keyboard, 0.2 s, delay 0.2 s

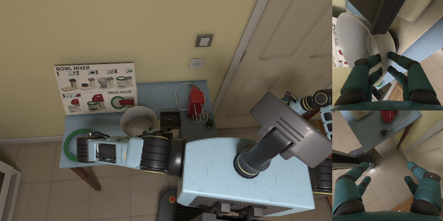R 554 931 517, -38 91 18, 45 1 89, 79, tips 18 -48 131, 19 48 131, -19 48 131, -19 -48 131. L -40 1102 461, -33 84 43, 52 54 -66, 0, tips 19 6 129, 19 -7 131, -19 -8 131, -19 6 130. Base. Camera 1244, 3 87 49, 100 -4 0

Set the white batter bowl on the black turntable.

L> d3 f4 s1
